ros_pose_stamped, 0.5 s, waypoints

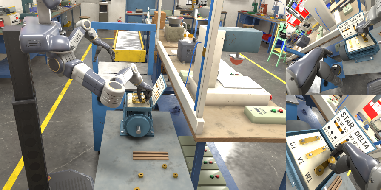R 531 -148 993, -1 0 -100, 98 19 -1, 18, tips 15 31 124, 24 65 125, 6 63 124, -10 42 56, -22 41 51. L 351 88 1182, 0 0 -100, -100 0 0, 96, tips 15 12 123, 21 -106 124, 4 -106 125, -13 -107 122, -28 -104 102. Base. Camera 10 -1350 1631, 36 83 -42, 93 -37 5
right_pose: {position: {x: 0.5312, y: -0.1482, z: 0.9927}, orientation: {x: -0.635, y: -0.772, z: 0.004, w: 0.004}}
right_gripper: {position: 0.0184}
right_thumb: {thumb_x: 0.0149, thumb_y: 0.0308, thumb_z: 0.1239}
right_index: {index_x: 0.0238, index_y: 0.0653, index_z: 0.1253}
right_middle: {middle_x: 0.0058, middle_y: 0.0631, middle_z: 0.1242}
right_ring: {ring_x: -0.0096, ring_y: 0.0423, ring_z: 0.0560}
right_little: {little_x: -0.0216, little_y: 0.0415, little_z: 0.0508}
left_pose: {position: {x: 0.3512, y: 0.0878, z: 1.1819}, orientation: {x: 0.707, y: -0.707, z: -0.002, w: 0.000}}
left_gripper: {position: 0.0960}
left_thumb: {thumb_x: 0.0150, thumb_y: 0.0120, thumb_z: 0.1231}
left_index: {index_x: 0.0211, index_y: -0.1056, index_z: 0.1242}
left_middle: {middle_x: 0.0040, middle_y: -0.1062, middle_z: 0.1253}
left_ring: {ring_x: -0.0126, ring_y: -0.1069, ring_z: 0.1215}
left_little: {little_x: -0.0282, little_y: -0.1044, little_z: 0.1022}
base: {forward: 0.0000, left: 0.0000, turn_left: 0.000}

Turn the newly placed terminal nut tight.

right_pose: {position: {x: 0.5311, y: -0.1454, z: 0.9929}, orientation: {x: -0.902, y: -0.432, z: 0.000, w: 0.003}}
right_gripper: {position: 0.0039}
right_thumb: {thumb_x: 0.0162, thumb_y: 0.0335, thumb_z: 0.1239}
right_index: {index_x: 0.0232, index_y: 0.0640, index_z: 0.1251}
right_middle: {middle_x: 0.0058, middle_y: 0.0616, middle_z: 0.1240}
right_ring: {ring_x: -0.0097, ring_y: 0.0428, ring_z: 0.0558}
right_little: {little_x: -0.0213, little_y: 0.0415, little_z: 0.0507}
left_pose: {position: {x: 0.3513, y: 0.0882, z: 1.1818}, orientation: {x: 0.707, y: -0.707, z: -0.001, w: 0.000}}
